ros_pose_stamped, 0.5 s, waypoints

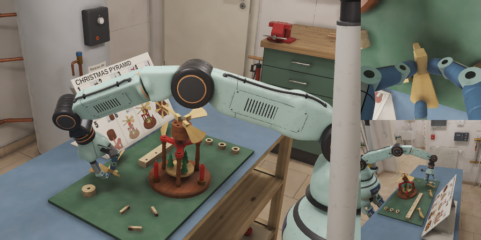R 584 180 67, -9 -42 -90, 53 75 -40, 43, tips 0 -13 146, 13 8 148, -52 30 147. Base. Camera -161 903 738, 50 -75 -44, -83 -56 2
pose: {position: {x: 0.5838, y: 0.1797, z: 0.0670}, orientation: {x: 0.279, y: 0.935, z: -0.218, w: 0.018}}
gripper: {position: 0.0425}
thumb: {thumb_x: 0.0000, thumb_y: -0.0126, thumb_z: 0.1455}
index: {index_x: 0.0128, index_y: 0.0084, index_z: 0.1477}
middle: {middle_x: -0.0518, middle_y: 0.0300, middle_z: 0.1466}
base: {forward: 0.0000, left: 0.0000, turn_left: 0.000}

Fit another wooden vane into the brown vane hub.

pose: {position: {x: 0.5350, y: 0.1463, z: 0.1614}, orientation: {x: 0.024, y: 0.991, z: -0.115, w: -0.068}}
gripper: {position: 0.0285}
thumb: {thumb_x: 0.0000, thumb_y: -0.0098, thumb_z: 0.1444}
index: {index_x: 0.0094, index_y: 0.0042, index_z: 0.1459}
middle: {middle_x: -0.0521, middle_y: 0.0300, middle_z: 0.1465}
base: {forward: 0.0000, left: -0.0002, turn_left: 0.000}
